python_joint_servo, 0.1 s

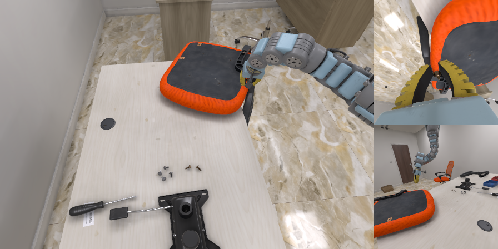R joints 13 2 30 31 46 -34 69, 539 -242 157, 22 -31 -93, 84 54 3, 16. Torso joints 372. Base. Camera 242 542 854, 40 -48 -78, -78 -63 -2
arm.servo_j([0.219, 0.033, 0.528, 0.535, 0.802, -0.593, 1.205])
arm.gripper.move(0.016)
torso.move(0.372)
base.move(0.000, 0.000, 0.000)

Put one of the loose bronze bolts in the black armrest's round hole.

arm.servo_j([0.209, 0.028, 0.525, 0.535, 0.729, -0.583, 0.972])
arm.gripper.move(0.013)
